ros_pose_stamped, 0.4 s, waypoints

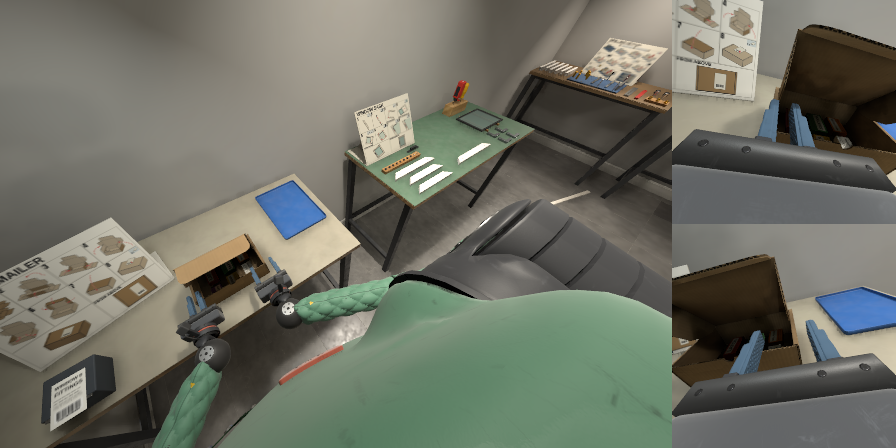R 574 -64 124, 100 -1 -5, -1 -100 1, 60. L 604 163 119, 100 -1 -5, -1 -100 1, 16. Base. Camera 118 -45 845, 49 -38 -79, -60 -80 0
right_pose: {position: {x: 0.5744, y: -0.0645, z: 0.1238}, orientation: {x: 0.725, y: 0.000, z: 0.688, w: 0.008}}
right_gripper: {position: 0.0595}
left_pose: {position: {x: 0.6042, y: 0.1634, z: 0.1194}, orientation: {x: 0.725, y: -0.001, z: 0.688, w: 0.008}}
left_gripper: {position: 0.0162}
base: {forward: 0.0000, left: 0.0000, turn_left: 0.000}

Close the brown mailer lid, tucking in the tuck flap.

right_pose: {position: {x: 0.5393, y: -0.0314, z: 0.1711}, orientation: {x: 0.758, y: 0.225, z: 0.602, w: 0.113}}
right_gripper: {position: 0.0590}
left_pose: {position: {x: 0.6037, y: 0.1743, z: 0.1156}, orientation: {x: 0.769, y: -0.113, z: 0.625, w: 0.075}}
base: {forward: 0.0001, left: 0.0000, turn_left: 0.000}
